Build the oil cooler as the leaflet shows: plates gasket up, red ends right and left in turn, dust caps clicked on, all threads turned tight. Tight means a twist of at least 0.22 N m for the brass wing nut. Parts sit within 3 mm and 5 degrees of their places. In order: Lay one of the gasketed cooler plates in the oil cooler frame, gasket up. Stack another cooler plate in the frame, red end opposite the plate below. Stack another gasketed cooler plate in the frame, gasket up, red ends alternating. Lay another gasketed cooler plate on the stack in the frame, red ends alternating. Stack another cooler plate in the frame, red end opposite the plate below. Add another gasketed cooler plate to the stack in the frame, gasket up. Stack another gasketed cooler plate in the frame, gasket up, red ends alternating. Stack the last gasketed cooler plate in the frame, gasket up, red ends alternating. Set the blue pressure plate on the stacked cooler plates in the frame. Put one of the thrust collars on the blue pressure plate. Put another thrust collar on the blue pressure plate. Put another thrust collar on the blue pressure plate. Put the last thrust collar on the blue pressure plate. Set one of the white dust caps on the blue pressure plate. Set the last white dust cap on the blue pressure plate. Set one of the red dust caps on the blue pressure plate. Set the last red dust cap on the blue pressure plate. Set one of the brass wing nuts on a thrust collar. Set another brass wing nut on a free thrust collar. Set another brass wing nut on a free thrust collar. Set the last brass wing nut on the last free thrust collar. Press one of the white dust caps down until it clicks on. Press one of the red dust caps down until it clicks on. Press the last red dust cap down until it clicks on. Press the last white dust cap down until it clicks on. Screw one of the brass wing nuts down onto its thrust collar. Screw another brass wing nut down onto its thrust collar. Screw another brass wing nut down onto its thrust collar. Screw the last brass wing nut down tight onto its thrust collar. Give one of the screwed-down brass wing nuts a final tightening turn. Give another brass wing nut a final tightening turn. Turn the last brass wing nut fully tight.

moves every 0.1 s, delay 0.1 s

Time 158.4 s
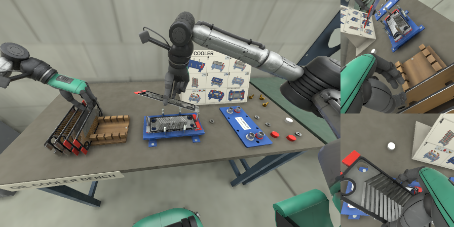C544 R503563338486593467517535592081t515501625i524597626m507596625r490543556l478542551e587526306 L417574339505600500401505488013t515467624i523439625m506440625r490460566l479461560e392547260 E486537

R507514496520483495500
R507516496518484495500
R506517497515486496500
R505518499512489497500
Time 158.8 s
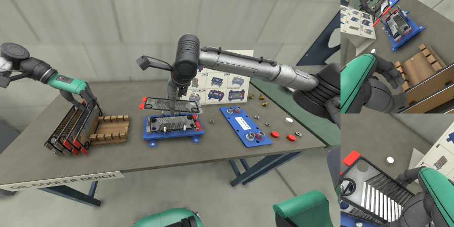C544 R506570337499600493494507600081t515501625i524597626m507596625r490543556l478542551e593529303 L417574339505600500401505488013t515467624i523439625m506440625r490460566l479461560e392547260 E486537

R503518499508493498500
R501516499
R501511499
hold
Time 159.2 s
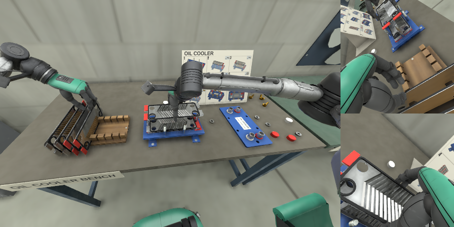C544 R507577337501600503486498599081t515501625i524597626m507596625r490543556l478542551e596532301 L417574339505600500401505488013t515467624i523439625m506440625r490460566l479461560e392547260 E486537

R500500500
hold
hold
hold
hold
